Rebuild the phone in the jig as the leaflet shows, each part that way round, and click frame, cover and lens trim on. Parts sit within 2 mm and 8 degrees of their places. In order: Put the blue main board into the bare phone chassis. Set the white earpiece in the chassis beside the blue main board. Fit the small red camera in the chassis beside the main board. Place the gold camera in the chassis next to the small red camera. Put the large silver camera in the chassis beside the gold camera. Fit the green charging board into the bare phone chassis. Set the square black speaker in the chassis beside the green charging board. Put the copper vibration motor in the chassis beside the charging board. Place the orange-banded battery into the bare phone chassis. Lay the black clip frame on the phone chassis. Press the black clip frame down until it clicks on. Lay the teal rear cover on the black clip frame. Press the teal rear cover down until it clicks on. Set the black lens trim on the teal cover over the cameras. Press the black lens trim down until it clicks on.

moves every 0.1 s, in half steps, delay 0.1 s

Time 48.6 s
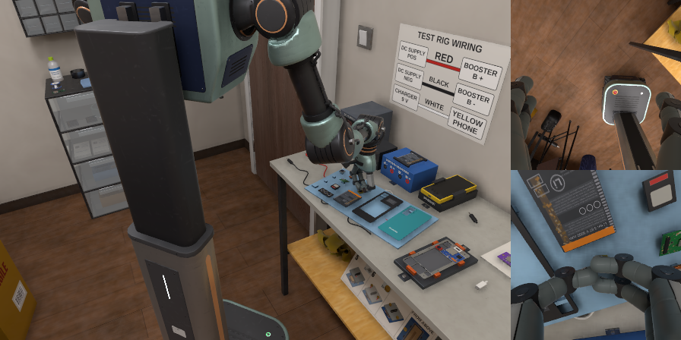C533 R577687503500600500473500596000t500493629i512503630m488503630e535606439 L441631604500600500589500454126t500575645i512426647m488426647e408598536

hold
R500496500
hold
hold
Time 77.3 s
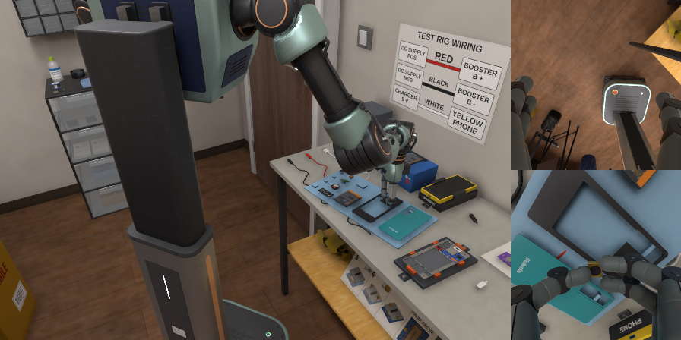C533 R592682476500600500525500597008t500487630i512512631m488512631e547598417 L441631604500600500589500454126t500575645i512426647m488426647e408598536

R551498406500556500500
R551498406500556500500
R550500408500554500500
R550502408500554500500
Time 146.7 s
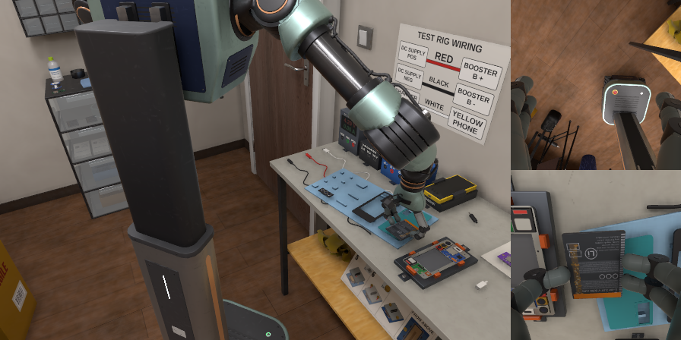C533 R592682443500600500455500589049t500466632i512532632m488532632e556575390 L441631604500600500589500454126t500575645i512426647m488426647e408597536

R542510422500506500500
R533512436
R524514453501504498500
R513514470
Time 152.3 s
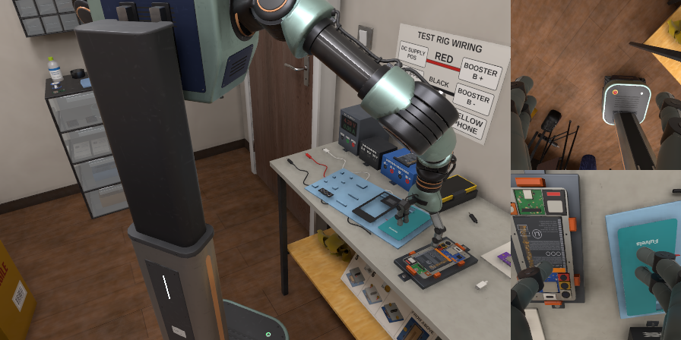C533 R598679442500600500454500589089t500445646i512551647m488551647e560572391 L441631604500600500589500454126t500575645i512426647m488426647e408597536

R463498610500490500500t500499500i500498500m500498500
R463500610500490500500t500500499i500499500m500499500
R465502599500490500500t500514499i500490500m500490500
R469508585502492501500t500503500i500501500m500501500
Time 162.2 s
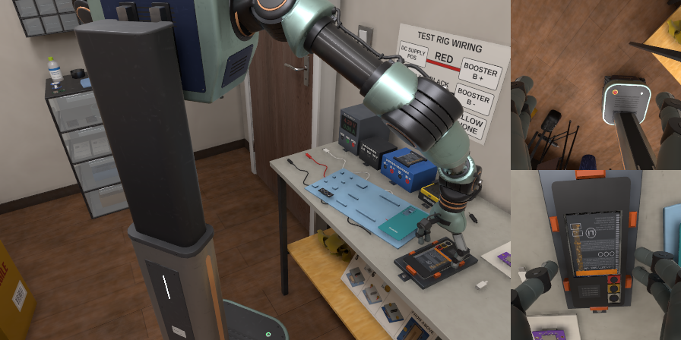C533 R607682424500600500460500591082t500450646i512549647m488548647e561568390 L441631604500600500589500454126t500575645i512426647m488426647e408598536

Rt500505500i500496500m500497500
Rt500513500i500488500m500489500
Ri500488500m500489500
Rt500508500i500495500m500495500
Ri500496500m500495500
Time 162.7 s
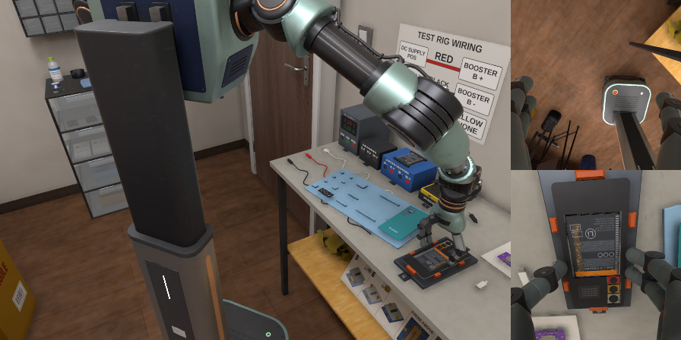C533 R607682424500600500460500591061t500461646i512539647m488539647e561568389 L441631604500600500589500454126t500575645i512426647m488426647e408598536

Rt500507499i500493499m500493499
Rt500501500i500497500m500497500
hold
Rm500501500
Ri500501500
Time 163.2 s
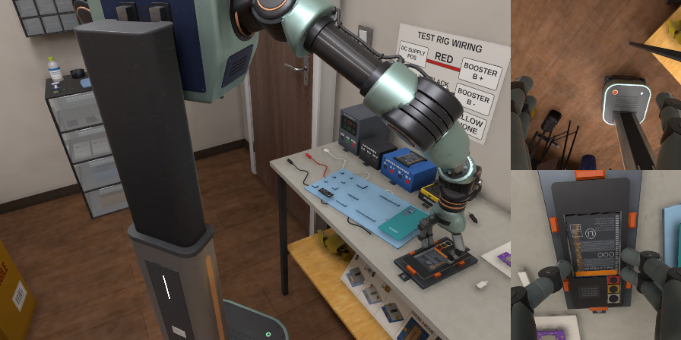C533 R607682424500600500460500591054t500464646i512535646m488535647e561568389 L441631604500600500589500454126t500575645i512426647m488426647e408598536

hold
R497498498
R497500498
R497504498
R498506499
R498506499
R498504499
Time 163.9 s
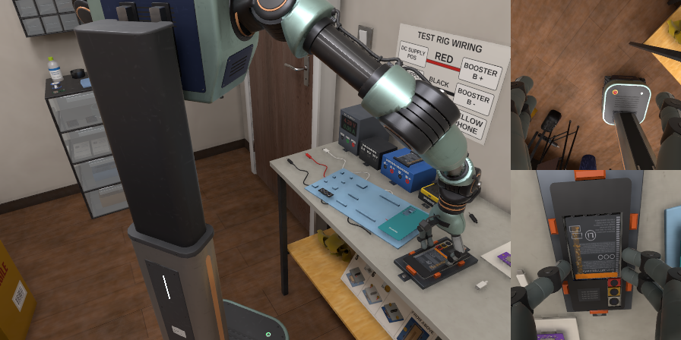C533 R607684424500600501460500591054t500464646i512535646m488535647e560569390 L441631604500600500589500454126t500575645i512426647m488426647e408598536

R497506498
R497510501
R497512501
R498516499
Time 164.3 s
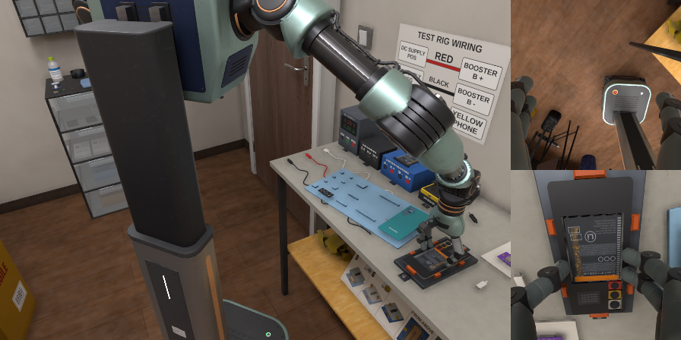C533 R607685424500600501459499591054t500463646i512535646m488534646e559571390 L441631604500600500589500454126t500575645i512426647m488426647e408597536

R499520497m500502501
R498522496i500502501
R498522496497500501500
Rt500502500i500503502m500504502
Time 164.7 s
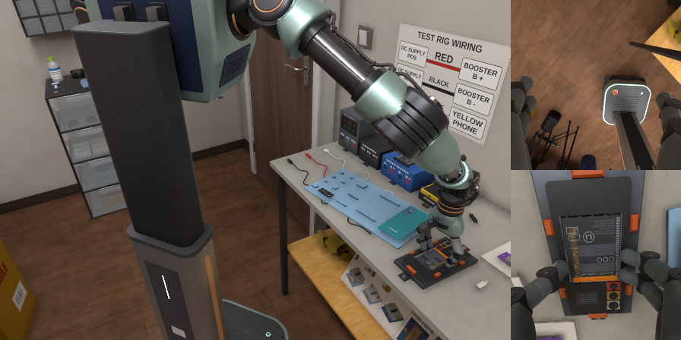C533 R606685424500600501459499591054t500462646i512533645m488533645e559573391 L440632604500600500589500454126t500575645i512426647m488426647e408597536

R499514494i500504503
R499506494m500505503
R499498494i500504503
R498490496t500502500i500504502m500505502
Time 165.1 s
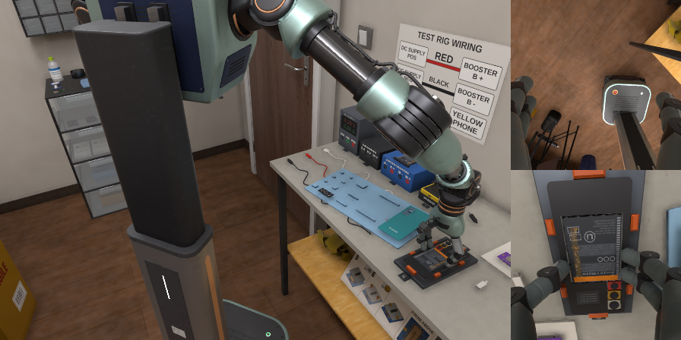C533 R607685424500600501459499591054t500463646i512534647m488534647e559572391 L441632604500600500589500454126t500575645i512426647m488426647e408597536

R497486498t500501500i500504501
R496484499t500499500i500501500m500501500
R497486501t500499500i500499499m500498499
R498490499i500498499
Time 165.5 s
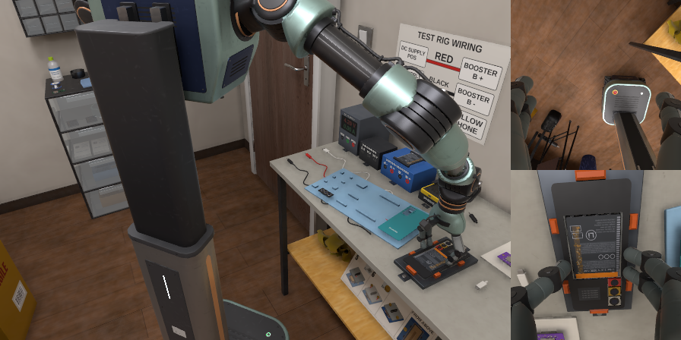C533 R607683424500600500459500591057t500464646i512538648m488538648e561569390 L441631604500600500589500454126t500575645i512426647m488426647e408598536

Rm500498499
Ri500499499
hold
hold
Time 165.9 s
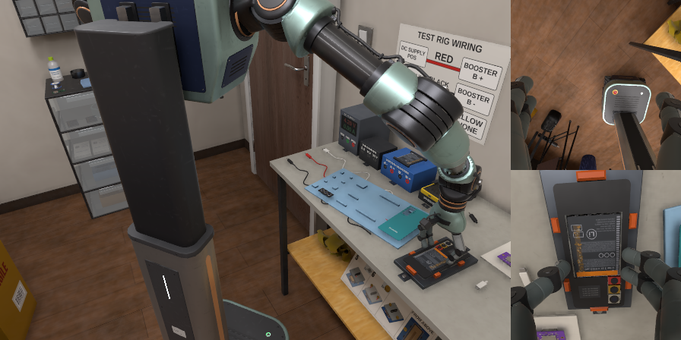C533 R607682424500600500459500591055t500463646i512536647m488535647e561568389 L441631604500600500589500454126t500575645i512426647m488426647e408598536

R494492508500498500500t500496500i500504500m500504500
R492486523500496500500t500488500i500513500m500513500
R490482544500494500500t500487500i500513500m500513500
R486480560500492500500
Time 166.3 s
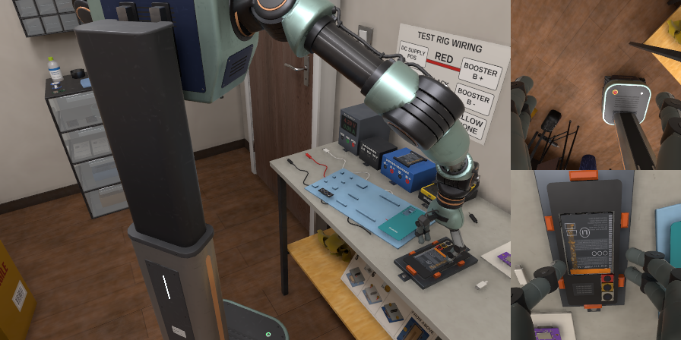C533 R606681427500600500458500591069t500456646i512543647m488543647e562567390 L441631604500600500589500454126t500575645i512426647m488426647e408597536

R482484582502488501500
R478492594503486499500
R478500601503486499500
R480504595500486500500
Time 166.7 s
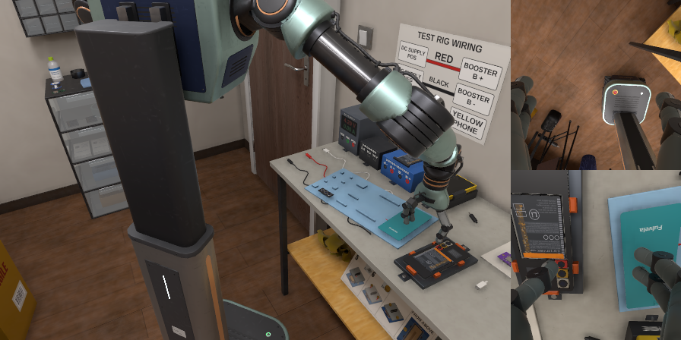C533 R603679444500600501450499587081t500450646i512548646m488548647e561573393 L441631604500600500589500454126t500575645i512426647m488426647e408597536

R483508580500488500500
R484512564500490500500
R489512541500492500500
R493512524
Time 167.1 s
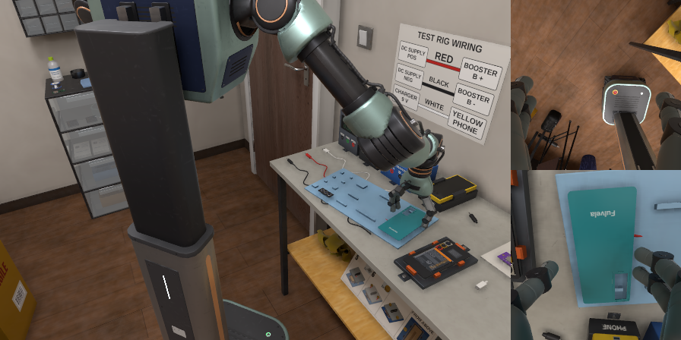C533 R600681460499600501443499582081t500450646i512549646m488549647e555586403 L441631604500600500589500454126t500575645i512426647m488426647e408598536

R496508509
R496506502
hold
hold
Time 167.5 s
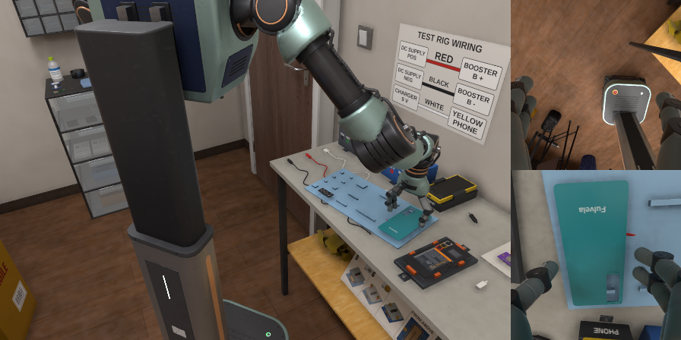C533 R599683462499600501442499582081t500450646i512549646m488549647e554590407 L441631604500600500589500454126t500575645i512426647m488426647e408598536

hold
R498508499
R498518499
R498522499
R497518498
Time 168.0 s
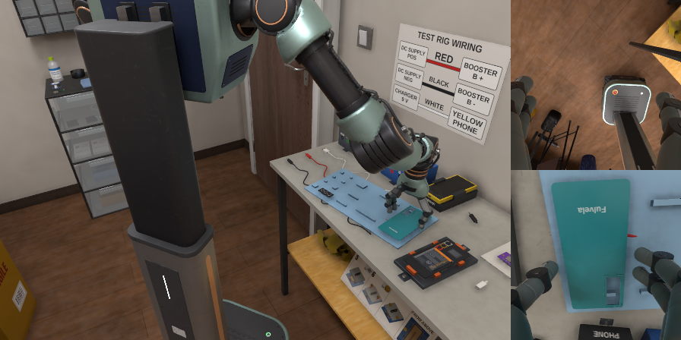C533 R600685462499600501442499582081t500450646i512549646m488549647e553591408 L441631604500600500589500454126t500575645i512426647m488426647e408598536

R497514498
R498506499501502498500
R498502499
hold
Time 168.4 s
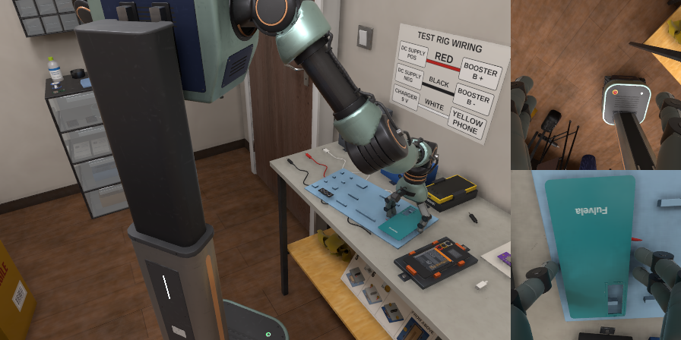C533 R599688462499600501442499582081t500450646i512549646m488549647e552593410 L441631604500600500589500454126t500575645i512426647m488426647e408598536

hold
hold
Rt500506500i500495500m500496500
hold
Ri500495500m500496500
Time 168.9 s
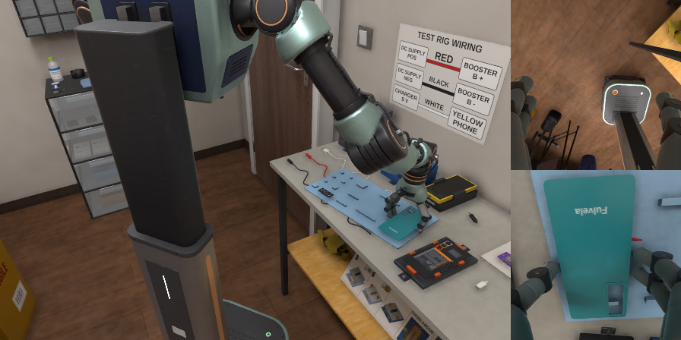C533 R599688462500600501443499582077t500453646i512546646m488547647e551593410 L441631604500600500589500454126t500575645i512426647m488426647e408598536

Ri500495500m500495500
Rt500498500i500499500
Rt500499500i500499500m500499500
Rt500501500i500499500
Rt500503500i500498500
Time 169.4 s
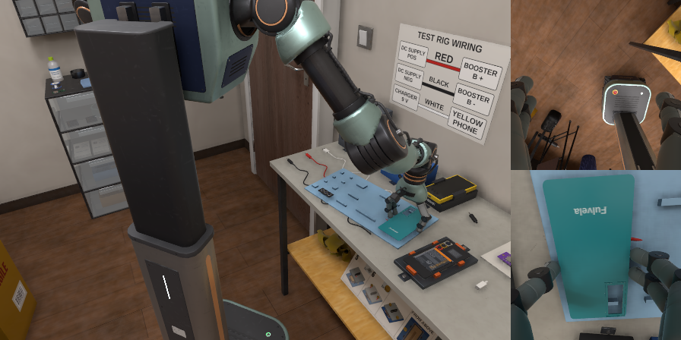C533 R599688462500600501443499582074t500453646i512544646m488544647e551593410 L441631604500600500589500454126t500575645i512426647m488426647e408598536

hold
hold
Ri500498500m500499500
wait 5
R498496499
R498492499
R498486499
R498480499
R498478499
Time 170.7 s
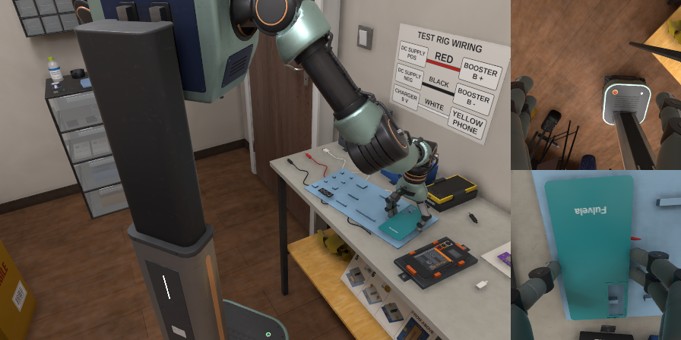C533 R599687462500600501443499582073t500453646i512544647m488544647e552592409 L441631604500600500589500454126t500575645i512426647m488426647e408598536

R498478499
R498484499
hold
R498496499
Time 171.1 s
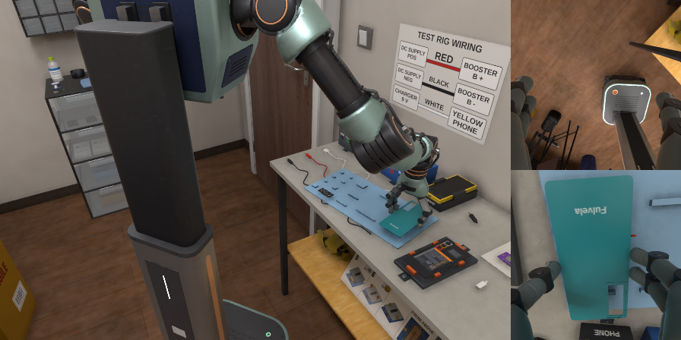C533 R599684462500600501443499582073t500453646i512544647m488544647e553590407 L441631604500600500589500454126t500575645i512426647m488426647e408598536

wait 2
R501492488
R502486475500502500500
R507480454499506502500
R511476437499510502500
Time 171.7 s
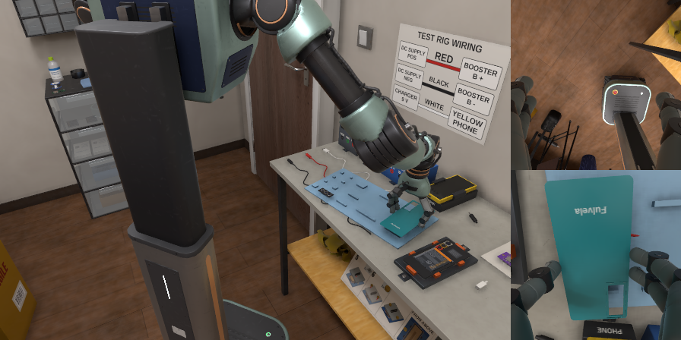C533 R600682460500600501443499582073t500453646i512544647m488544647e554588405 L441632604500600500589500454126t500575645i512426647m488426647e408598536

R514478418499514502500
R517486403498514503500
R518496401498514503500
R518504404499514502500
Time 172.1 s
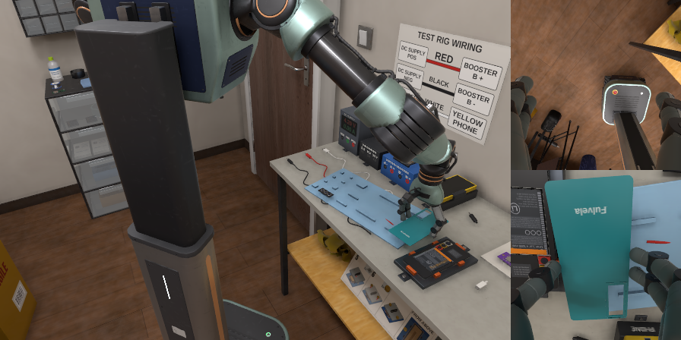C533 R603679444498600500451499587073t500453646i512544647m488544647e560575395 L441631604500600500589500454126t500575645i512426647m488426647e408598536

R514510418497512501500
R511514433497510501500
R506516456499508502500
R502516472
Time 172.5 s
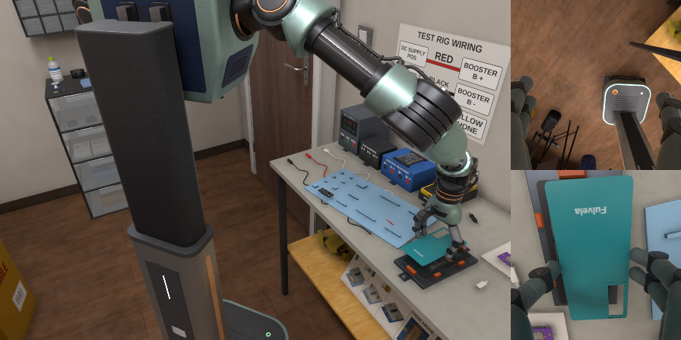C533 R606681427497600499458500591073t500453646i512544647m488544647e562569391 L441631604500600500589500454126t500575645i512426647m488426647e408597536

R499512490
R498506496
R497502501
hold
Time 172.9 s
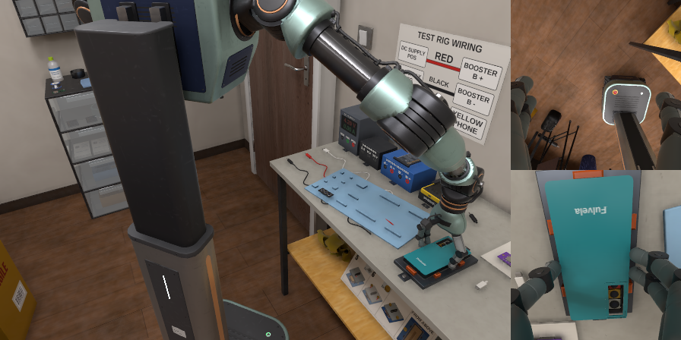C533 R607684424496600499460500592073t500453646i512544647m488544647e560571391 L441631604500600500589500454126t500575645i512426647m488426647e408597536

hold
hold
R497500498
R498504499
R498506499
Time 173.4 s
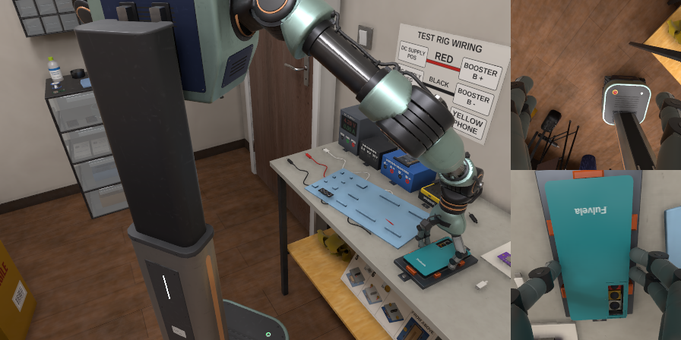C533 R606685424496600499460500592073t500453646i512544647m488544647e560572392 L441631604500600500589500454126t500575645i512426647m488426647e408597536

R498504499
R497502498
R497502498
hold
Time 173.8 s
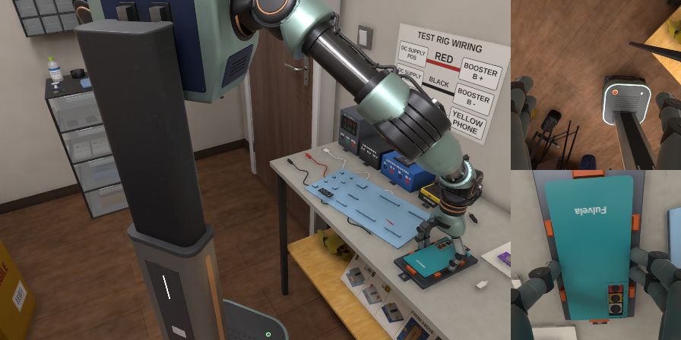C533 R607686424496600499460500592073t500453646i512544647m488544647e559574392 L441631604500600500589500454126t500575645i512426647m488426647e408598536

R498498499
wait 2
Rt500501500i500499500
Rt500499500i500499500m500499500
Rt500498500i500502500m500502500
Rt500497500i500503500m500503500
Rt500497500i500504500m500504500
Rt500499500i500504500
Rm500502500
hold
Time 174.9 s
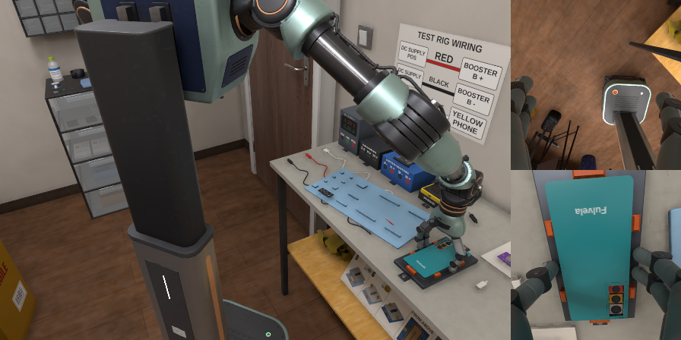C533 R607686424496600499460500592081t500450646i512548647m488548647e559574393 L441631604500600500589500454126t500575645i512426647m488426647e408598536

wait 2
R497496501
R497492501501500498500
R498488499501500496500
R497484498501500496500
R497482498502500497500
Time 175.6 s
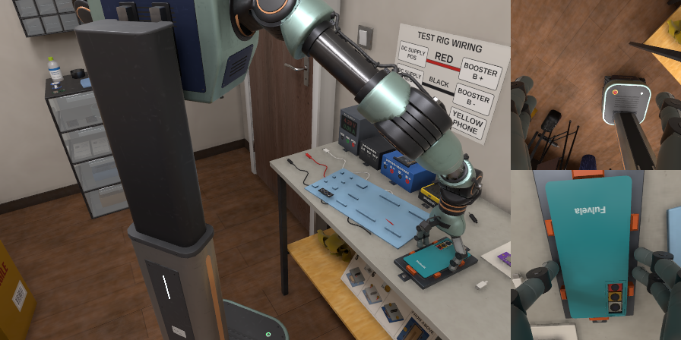C533 R607685424498600499460500592081t500450646i512549647m488548647e559572392 L441631604500600500589500454126t500575645i512426647m488426647e408597536

R498482499502500497500
R497488501
R497492501501500498500
hold
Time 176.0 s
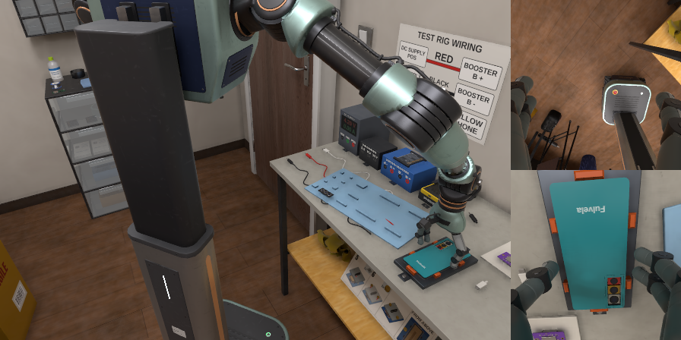C533 R607682424500600500460500592081t500450646i512549647m488548647e561568390 L441631604500600500589500454126t500575645i512426647m488426647e408598536

R498498499
hold
Rt500509500i500492500m500492500
Rt500513500i500488500m500489500
Ri500488500m500489500
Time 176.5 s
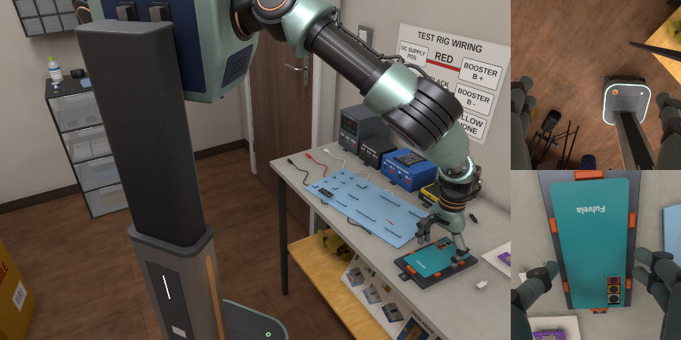C533 R607682424500600500460500592077t500452646i512547647m488547647e561568389 L441631604500600500589500454126t500575645i512426647m488426647e408597536

Rt500503500i500496500m500496500
R497498498t500514497i500488498m500488498
R497498498500498500500t500504499i500497499m500496499
R497500498t500513497i500489498m500489498
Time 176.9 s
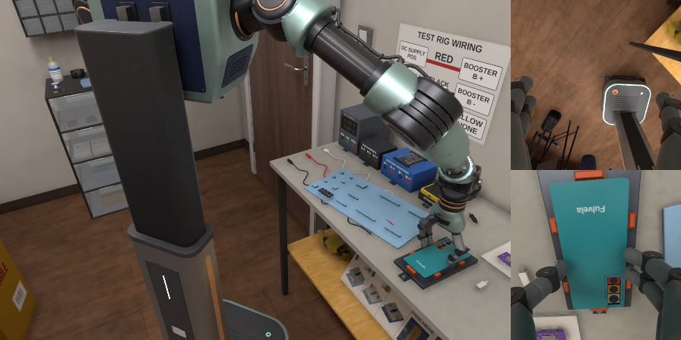C533 R607682424500600500460500592054t500465645i512535646m488536647e561568389 L441631604500600500589500454126t500575645i512426647m488426647e408597536

R498504499t500494501i500504501m500504501
R498504499
R498504499m500506501
R498504499
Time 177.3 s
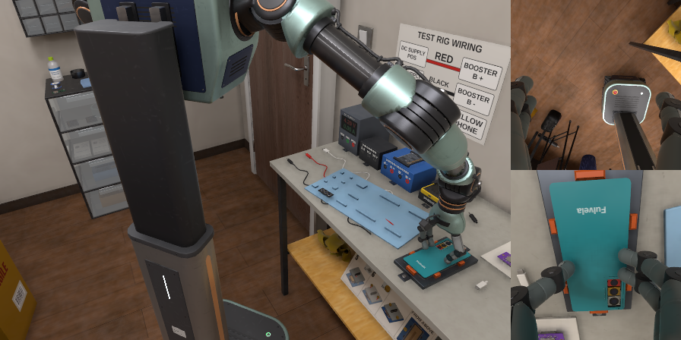C533 R607683424500600500459500591049t500467645i512533646m488533646e560569390 L441631604500600500589500454126t500575645i512426647m488426647e408598536

R498508499
R498510499
R497512498
R497516498
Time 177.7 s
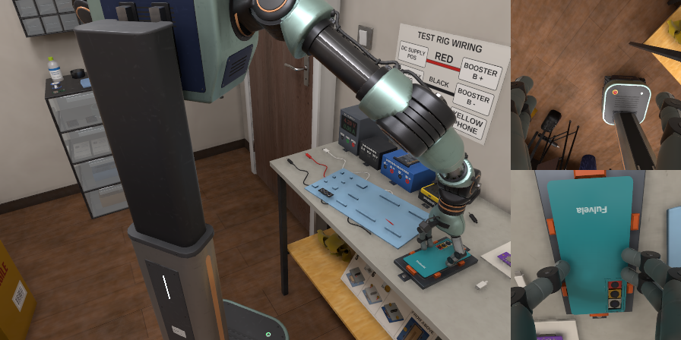C533 R607684424500600500459500591054t500463645i512535646m488535646e560571390 L441631604500600500589500454126t500575645i512426647m488426647e408597536

R498520496
R498522496
Ri500502502m500502502
R499516494t500502501i500503502m500503502
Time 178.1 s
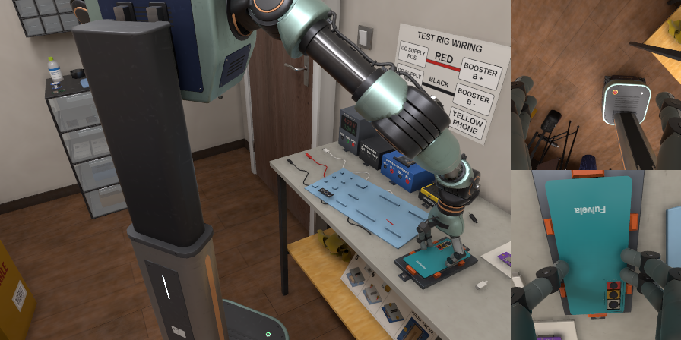C533 R606685424500600501459499591054t500462645i512534645m488534645e559572391 L440632604500600500589500454126t500575645i512426647m488426647e408597536

R499508494
R499500494i500504502m500504502
R498492496t500502500i500504502
R498488496
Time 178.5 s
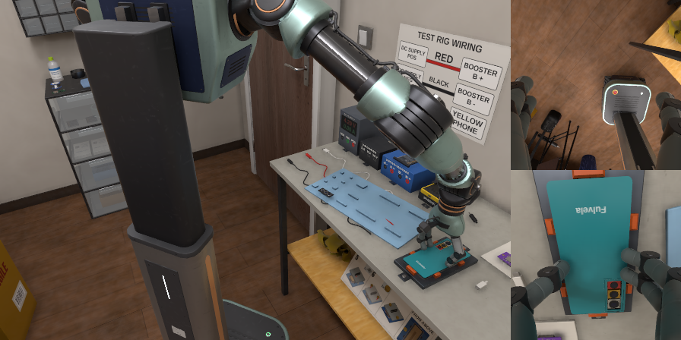C533 R607685424500600501459499591054t500463646i512535646m488535646e560571391 L441632604500600500589500454126t500575645i512426647m488426647e408598536

R497486498t500500499i500501501
R496486499i500499499m500499499
R496488499t500499500i500498499
hold
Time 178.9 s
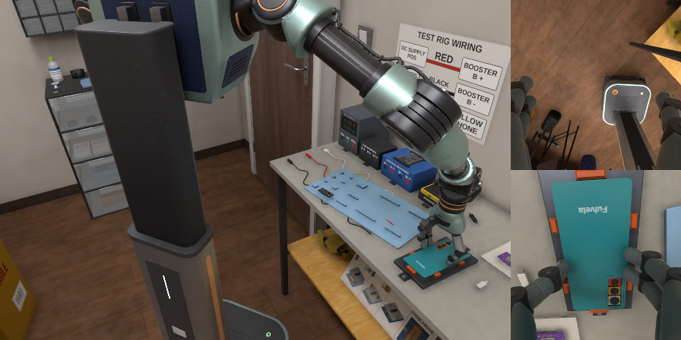C533 R607683424500600500459500591056t500464645i512538648m488537647e561568390 L441631604500600500589500454126t500575645i512426647m488426647e408598536

hold
hold
Rt500498501i500502501m500502501
Rt500489503i500511502m500511503
